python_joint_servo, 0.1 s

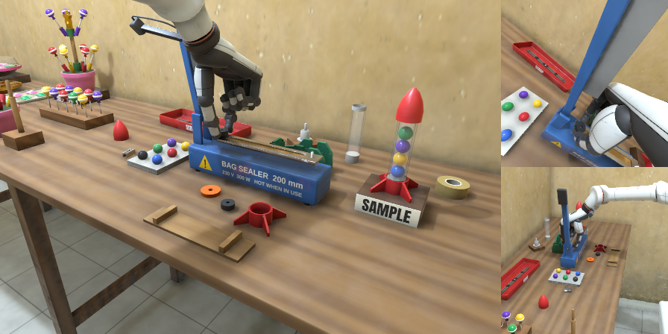R joints 25 9 93 5 52 -45, 653 -196 106, 0 0 -100, 100 -5 0, 12, tips 21 41 176, 22 87 178, 9 62 105, -14 57 93, -31 55 84. Torso joints 262. Base. Camera 59 -600 344, 79 45 -42, 49 -87 0
arm.servo_j([0.429, 0.157, 1.626, 0.084, 0.899, -0.780])
arm.gripper.move(0.012)
arm.move_thumb(0.021, 0.041, 0.176)
arm.move_index(0.022, 0.087, 0.178)
arm.move_middle(0.009, 0.062, 0.105)
arm.move_ring(-0.014, 0.057, 0.093)
arm.move_little(-0.031, 0.055, 0.084)
torso.move(0.262)
base.move(0.000, 0.000, 0.000)

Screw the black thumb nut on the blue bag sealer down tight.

arm.gripper.move(0.009)
arm.move_thumb(0.021, 0.040, 0.176)
arm.move_index(0.023, 0.081, 0.178)
arm.move_ring(-0.014, 0.057, 0.094)
arm.move_little(-0.030, 0.055, 0.085)
